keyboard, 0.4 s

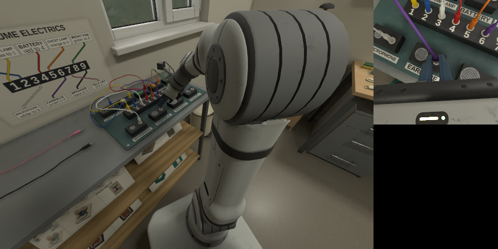R -116 372 505, -60 79 11, 19 0 98, 11. Base. Camera 1245, 0 71 70, 100 0 0

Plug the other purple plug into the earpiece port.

> f6 x10
